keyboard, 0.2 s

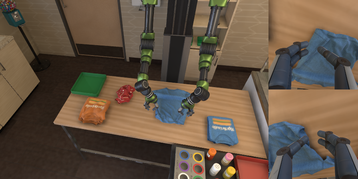R 64 1105 830, 0 100 0, -93 0 38, 21, tips 0 -20 146, 12 19 147, -12 19 147. L 310 1104 767, 1 100 1, -100 1 4, 21, tips 0 19 145, 12 -19 146, -12 -19 146. Base. Camera 1190, -4 73 68, 100 6 0

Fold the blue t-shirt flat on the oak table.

R> d2 s8 x1 L> a8 s9 x2
